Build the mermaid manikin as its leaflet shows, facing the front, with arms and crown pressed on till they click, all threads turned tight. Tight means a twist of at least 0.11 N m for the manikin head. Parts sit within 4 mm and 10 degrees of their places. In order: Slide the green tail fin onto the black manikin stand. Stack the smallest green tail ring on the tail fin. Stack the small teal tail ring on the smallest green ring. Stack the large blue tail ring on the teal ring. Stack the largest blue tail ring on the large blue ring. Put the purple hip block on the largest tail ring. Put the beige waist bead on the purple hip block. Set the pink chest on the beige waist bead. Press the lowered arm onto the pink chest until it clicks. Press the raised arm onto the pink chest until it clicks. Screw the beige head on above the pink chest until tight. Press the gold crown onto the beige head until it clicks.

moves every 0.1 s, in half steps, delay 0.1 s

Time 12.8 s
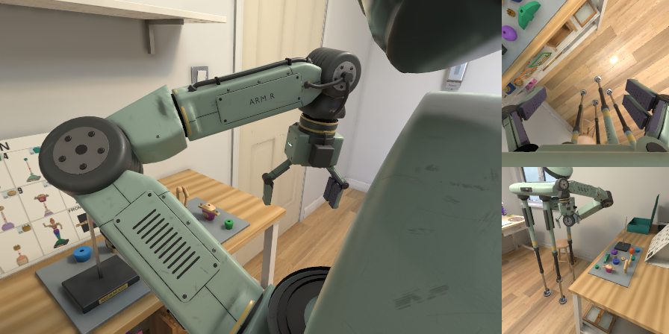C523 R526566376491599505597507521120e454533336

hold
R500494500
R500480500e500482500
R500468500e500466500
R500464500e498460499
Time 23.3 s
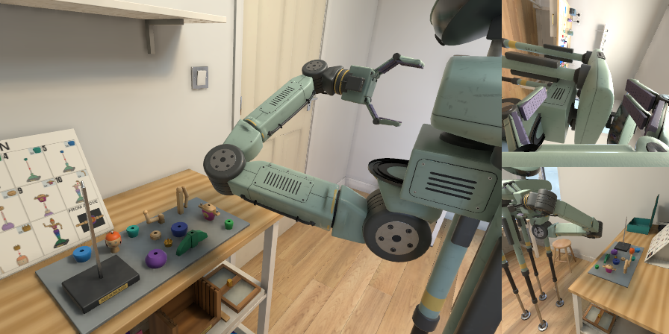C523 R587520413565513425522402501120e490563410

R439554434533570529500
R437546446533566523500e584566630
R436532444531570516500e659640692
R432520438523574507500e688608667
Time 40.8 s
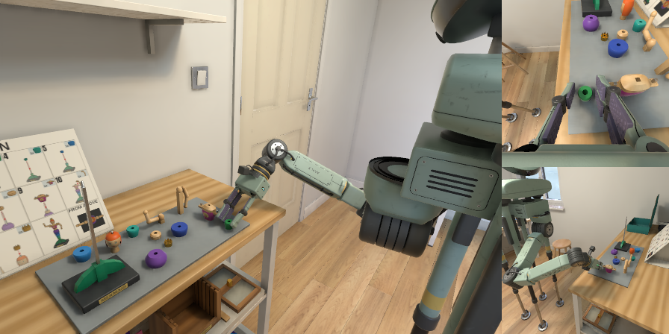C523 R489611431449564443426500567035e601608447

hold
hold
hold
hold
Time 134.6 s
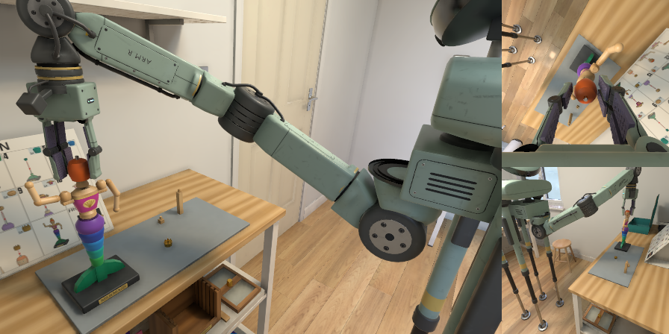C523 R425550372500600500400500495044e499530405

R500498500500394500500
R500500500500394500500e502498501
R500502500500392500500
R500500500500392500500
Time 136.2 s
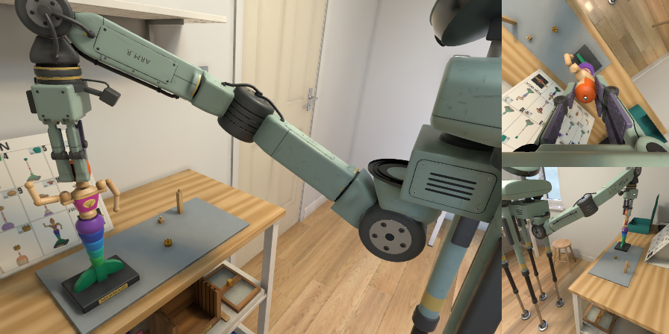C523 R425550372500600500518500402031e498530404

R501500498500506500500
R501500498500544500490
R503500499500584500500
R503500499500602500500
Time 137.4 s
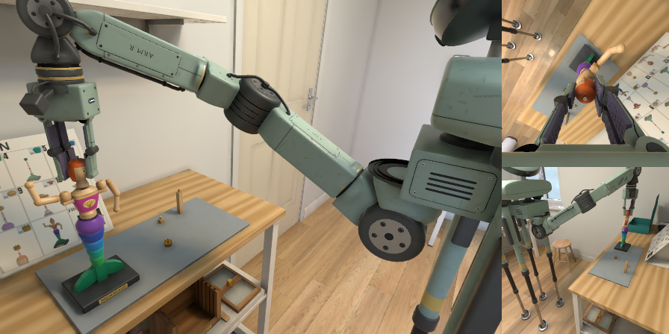C523 R425550373500600500401500510030e501525405

R501500498500606500500
R499500497500604500500
R499500497500604500500
R499500497500606500500
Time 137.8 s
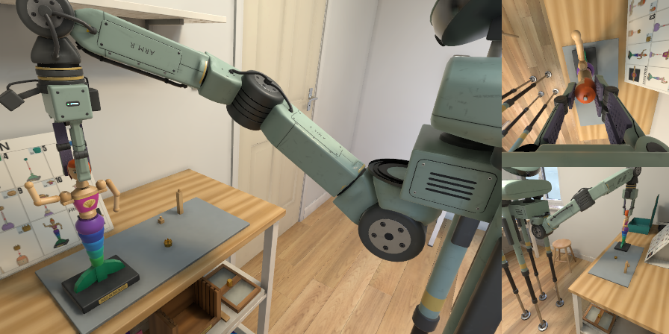C523 R425550372500600500439500579030e503523404

R499500497500606500500
R499500497500608500500e501500498
R499500497500604500500
R498500499500608500500e498504499
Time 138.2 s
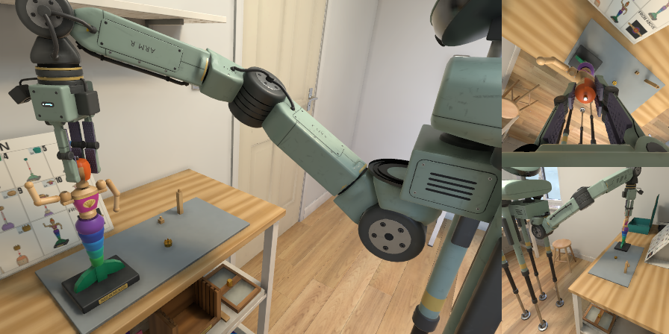C523 R425551372500600500515500599030e504521403

R498500499500608500500
R498500499500606500500e498502499
R498500499500606500500
R498500499500606500500e500502500
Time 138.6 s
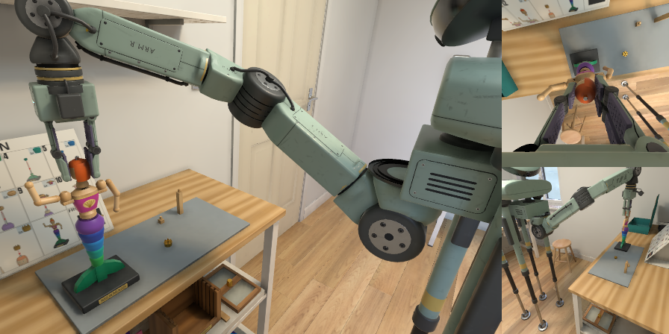C523 R425551372500600500581500558030e504521403

R500500500500608500500
R500500500500606500500e499502502
R500500500500608500500
R500500500500608500500e497504501
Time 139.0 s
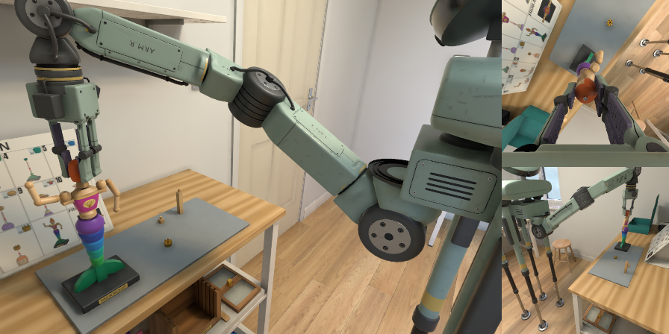C523 R425551372500600500598500481030e504521403

R500500500500600500500
R500500500500560500500
R500500500500522500500
hold
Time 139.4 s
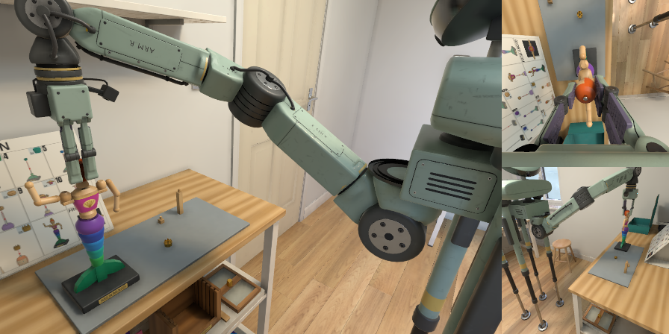C523 R425551372500600500572500430030e504521403

hold
R500500500500500500513
hold
hold
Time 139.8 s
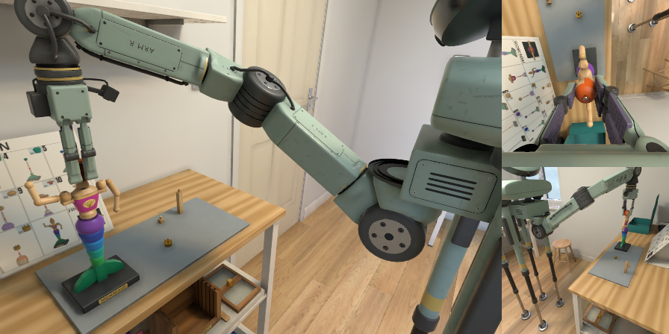C523 R425551372500600500571500430033e504521403

hold
R500500500500492500500
R500500500500454500500
R500502500500414500500
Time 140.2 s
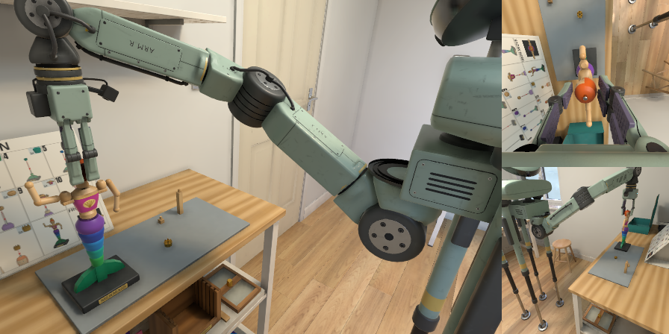C523 R425551372500600500576500435044e504521403

R500502500500398500500
R500500500500394500500
R503498499500394500500
R501500498500392500500
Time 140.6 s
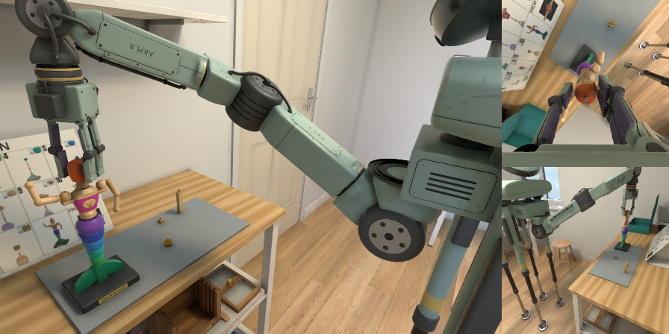C523 R425551372500600500599500517043e502524404

R500500500500394500500
R500500500500394500500
R500500500500392500500
R500500500500396500500
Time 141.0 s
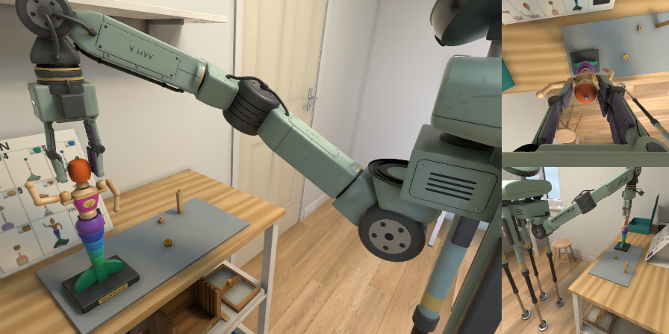C523 R425551372500600500564500577043e501526405

R500500500500394500500
R502502501500392500500
R502502501500392500500
R499500502500394500500
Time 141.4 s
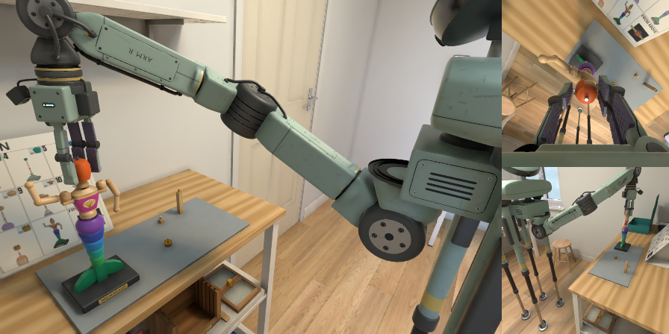C523 R425551372500600500479500598044e500528405

R500498500500394500500
R500500500500396500500
R500500500500392500500
R499500502500392500500e502500501
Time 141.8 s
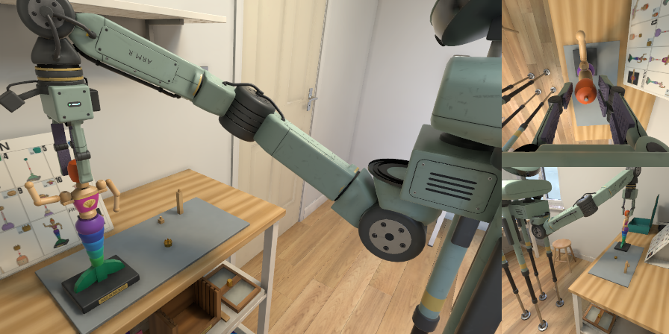C523 R425551372500600500415500553043e499530405

R499500502500392500500
R500500500500396500500
R498500499500392500500e501498498
R498500499500392500500
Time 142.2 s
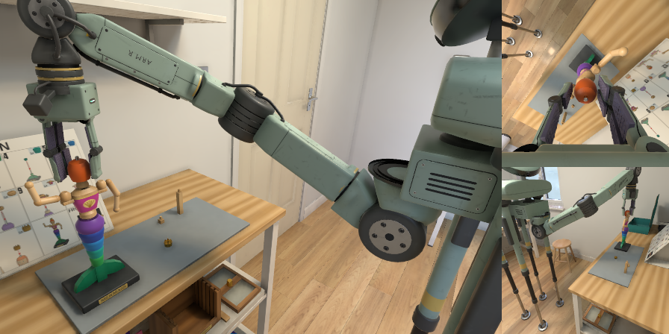C523 R425551372500600500401500484043e499530405

R500500500502394501500
R500500500500394500500e502498501
R500500500500396500500
R500500500500394500500
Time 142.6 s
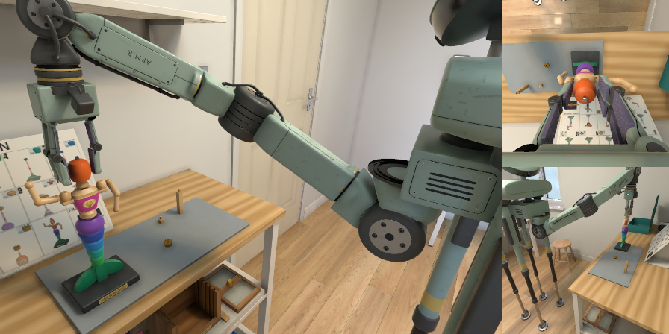C523 R425551372500600500444500417043e499530405

R500500500500394500500e501500498
R498500499500400500500
R500500500500436500500
hold
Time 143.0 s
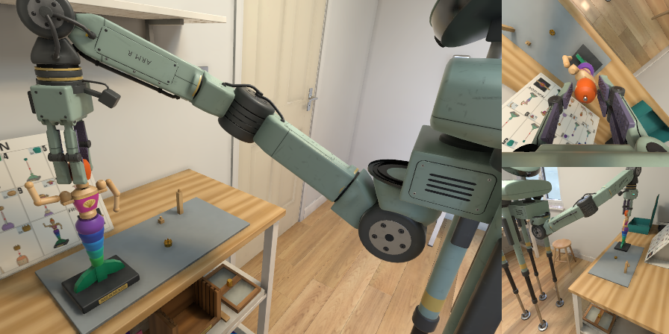C523 R425551372500600500515500401043e499530405

R500500500
hold
R500500500500500500479
hold
hold
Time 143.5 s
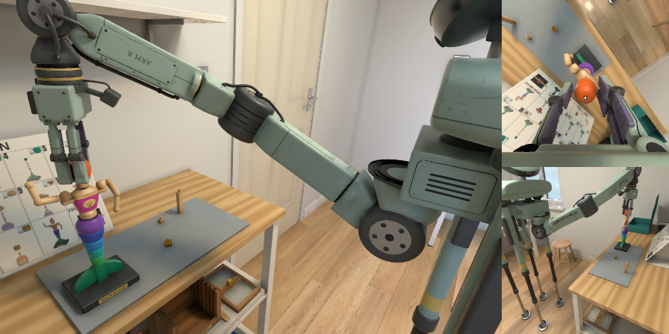C523 R425551372500600500518500402042e498530405

hold
hold
hold
R501500498500508500500
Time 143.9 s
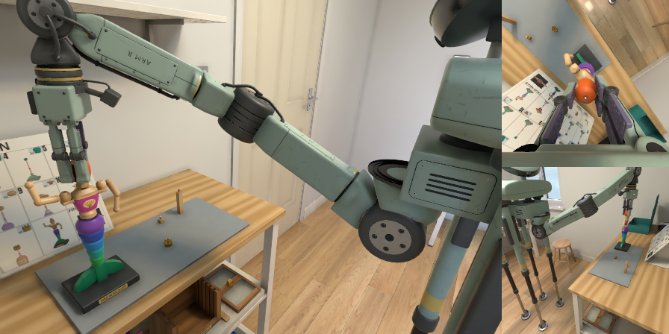C523 R425551372500600500518500402031e499530405

R501500498500544500500
R501498498500584500500
R500498500500602500500
R500498500500606500500
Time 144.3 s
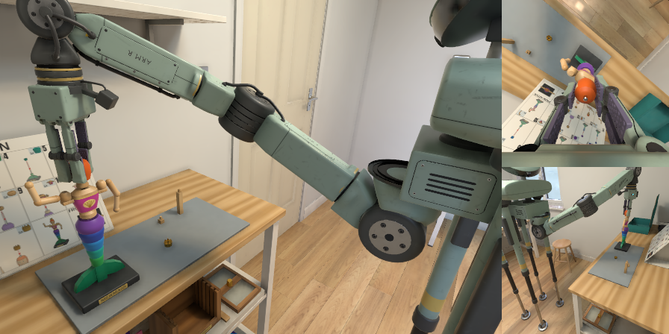C523 R425551372500600500475500403030e499529405

R501498498500606500500
R501498498500604500500
R501498498500606500500e509484499
R501498498500606500500
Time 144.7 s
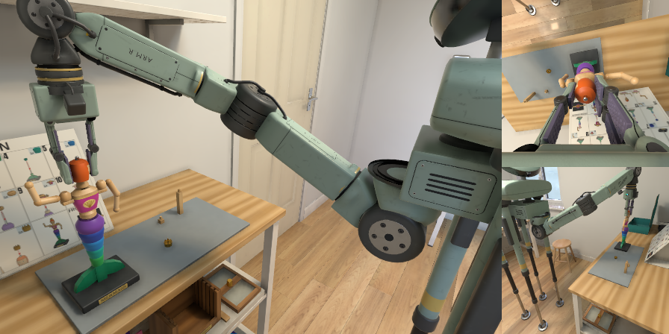C523 R425551372500600500418500442030e500528405

R501498498500606500500
R501498498500606500500
R501498498500606500500
R501498498500606500500
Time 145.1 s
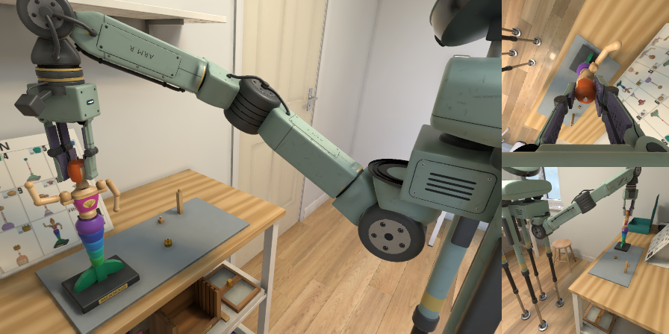C523 R425551372500600500404500529030e502524405

R501498498500606500500
R499498497500604500500
R499498497500604500500
R501500498500608500500
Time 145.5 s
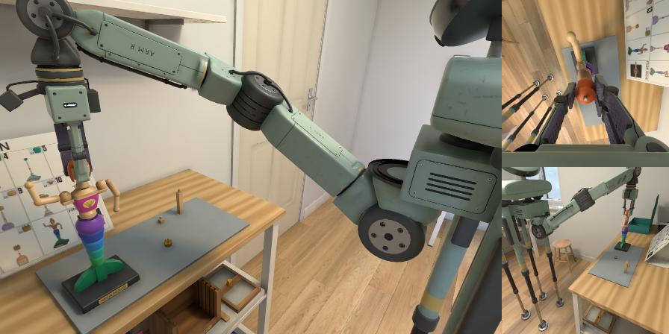C523 R425551372500600500446500584030e503523404

R501500498500606500500e503496499
R499500497500606500500
R499500497500606500500e498502499
R499500497500606500500
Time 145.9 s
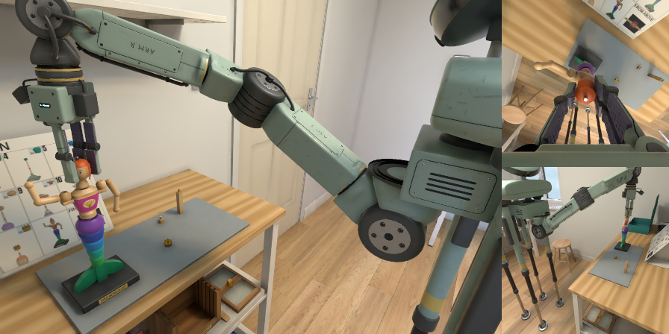C523 R425551372500600500534500594030e504521403

R498500499500606500500e500502500
R498500499500606500500
R500500500499608502500e499502502
R500500500499606502500
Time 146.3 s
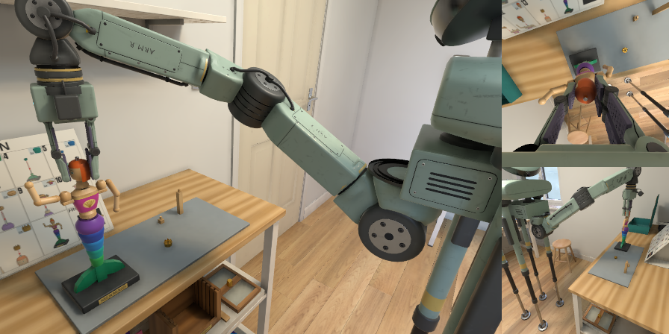C523 R425551372500600500591500540030e504521403

R498500499500606500500e498502499
R500500500500606500500
R500500500499608502500e499500504
R500500500500598500500
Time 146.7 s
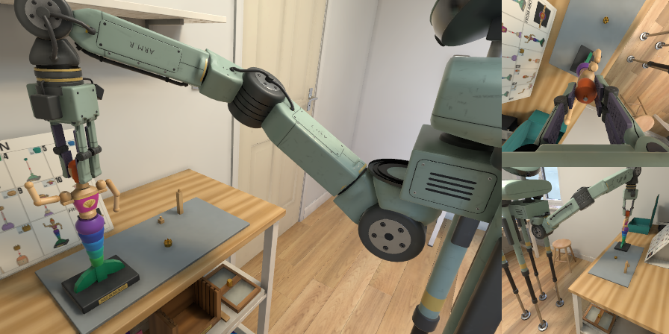C523 R425551372500600500596500471030e504521403

R500500500500560500490
hold
R500500500500504500500
hold
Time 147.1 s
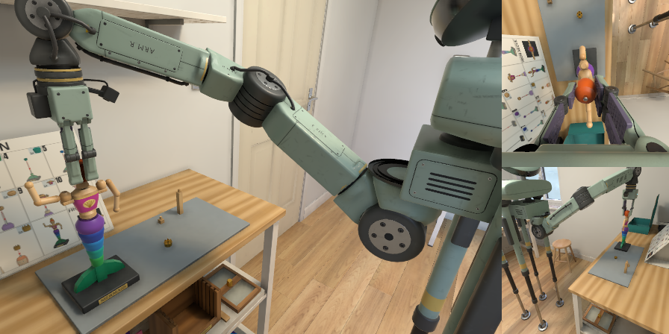C523 R425551372500600500572500431030e504521403

hold
hold
R500500500500500500514
hold
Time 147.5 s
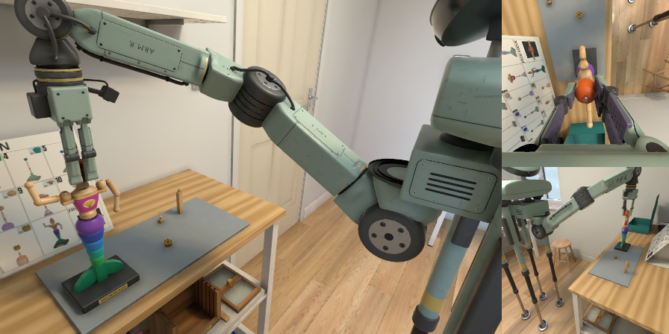C523 R425551372500600500572500430030e504521403

hold
hold
hold
hold
R500500500500476500500
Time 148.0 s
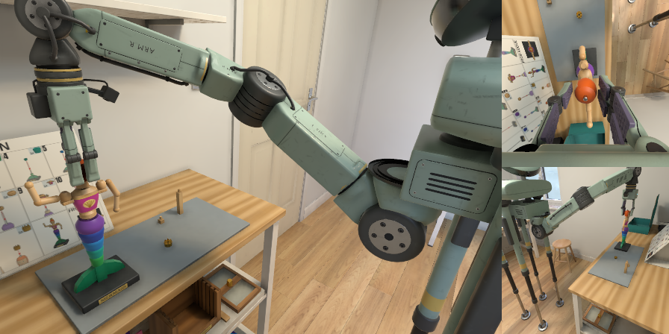C523 R425551372500600500572500430044e504521403

R501500498500432500500
R500500500500404500500
R500500500500396500500
R500500500500394500500
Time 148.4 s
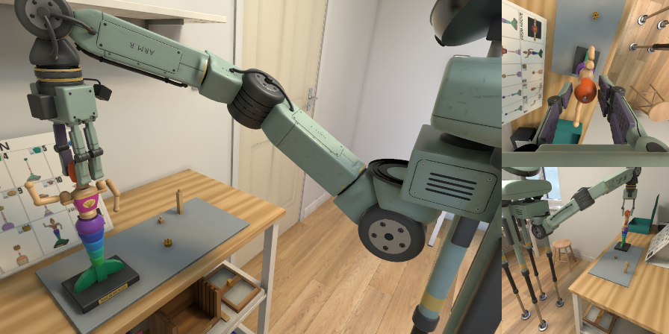C523 R425551372500600500595500468044e503522404

R501500498500392500500
R500500500500396500500
R500500500500394500500
R500500500500394500500
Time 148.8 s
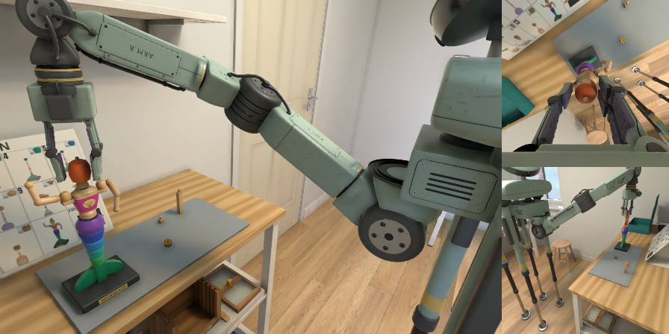C523 R425551372500600500584500554044e501525405

R500500500500392500500
R500500500500394500500
R500500500500396500500
R502500501500394500500
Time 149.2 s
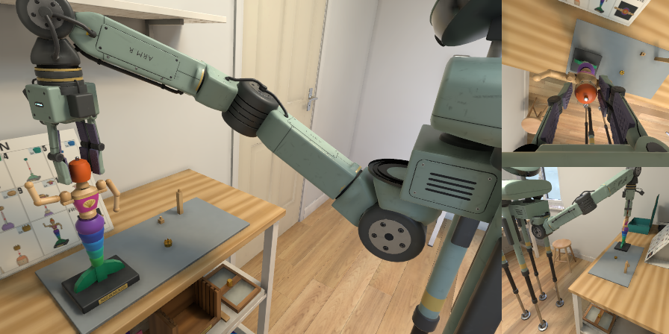C523 R425551372500600500519500598044e500528405

R502500501500392500500
R499500502500394500500
R498500499500392500500
R500502500500392500500
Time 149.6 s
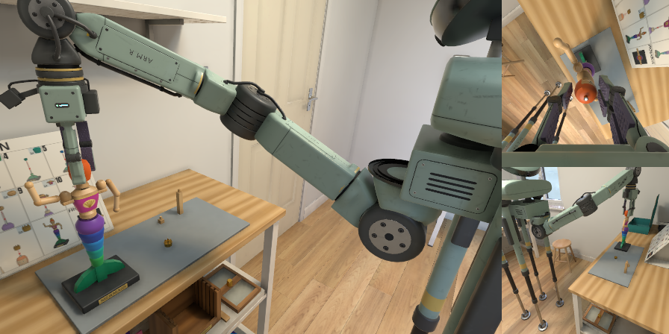C523 R425551372500600500441500581044e499529405

R500500500500394500500
R499500502500394500500e501498498
R500500500500396500500
R500500500502396501500
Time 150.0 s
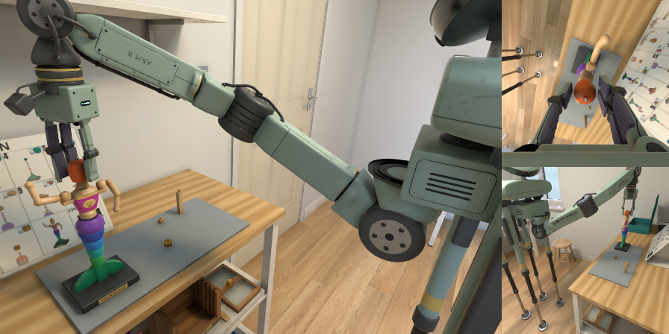C523 R425551372500600500403500523044e499530405

R500500500502392501500e500498500
R500500500500392500500
R500498500500396500500e500498500
R500500500500392500500
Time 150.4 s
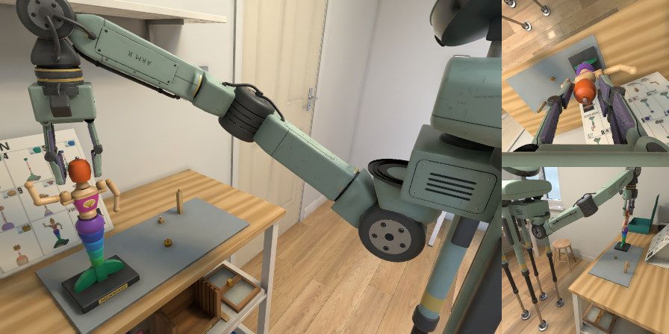C523 R425551372500600500422500438044e499530405

R500500500500392500500e500498500
R500500500500394500500
R500500500500394500500e501498498
R498502499500418500500
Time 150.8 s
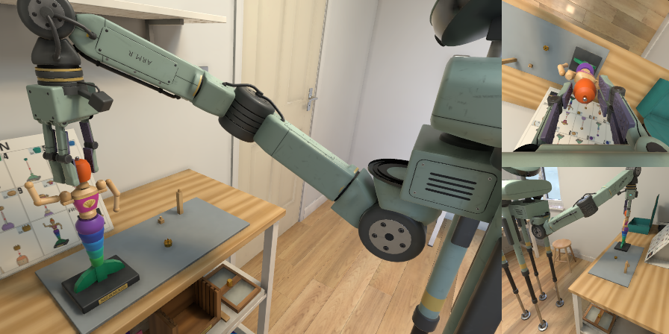C523 R425551372500600500482500402044e499530405

R498500499500460500500
hold
hold
R500500500502502501479
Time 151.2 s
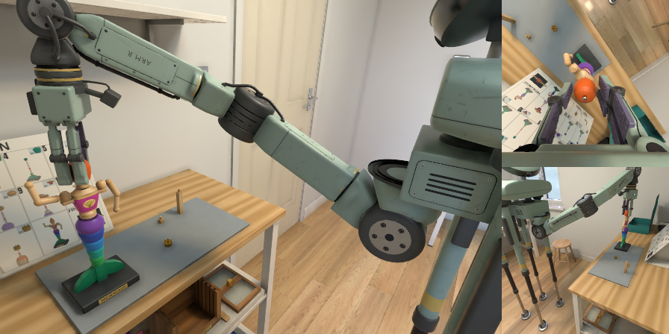C523 R425551372500600500519500402044e499530405

hold
R500500500500500500500
hold
hold
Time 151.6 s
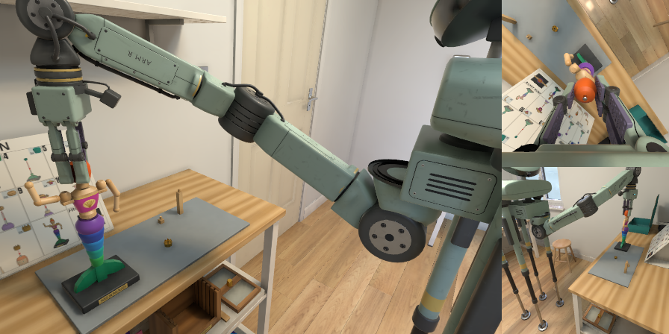C523 R425551372500600500518500402031e499530405

hold
R500500500500508500500
R502500501500544500490
R502500501500584500500
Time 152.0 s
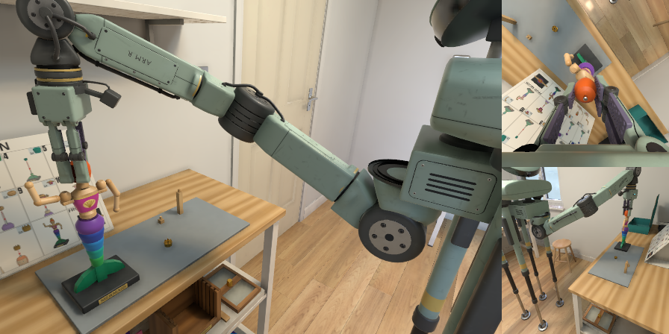C523 R425551372500600500511501401030e499530405

R503500499500602500500
R503500499500608500500
R503500499498606499500
R500500500498608499500
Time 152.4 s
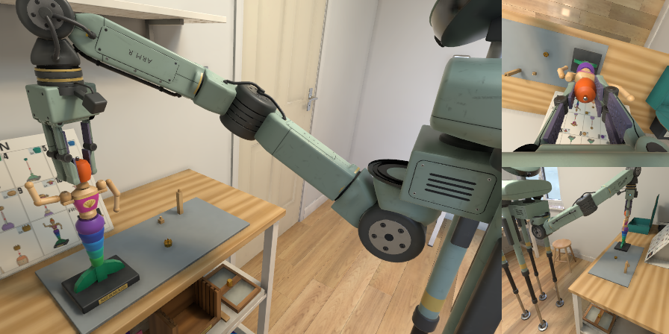C523 R425551372500600501448501414030e500528405

R501500498500606500500
R501500498500606500500
R501500498500608500500
R501500498500606500500
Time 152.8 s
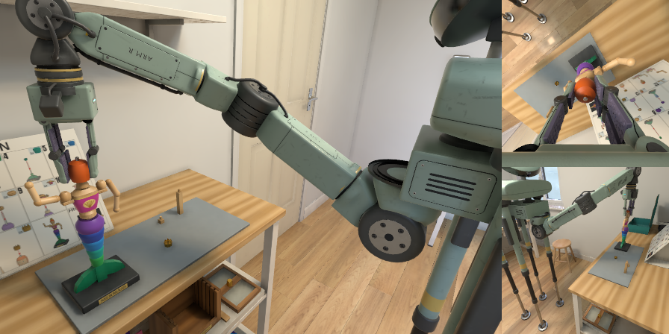C523 R425551373501600500401501490030e501526404

R501500498499604502500
R501500498499608502500
R499500497500606500500
R499500497500606500500e510482495
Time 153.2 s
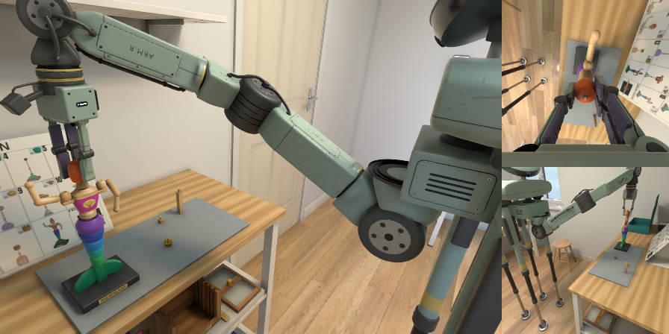C523 R425551372501600500417500557030e502524404

R499500497499606502500
R499500497499608502500
R499500497500606500500e502498501
R499500497500606500500
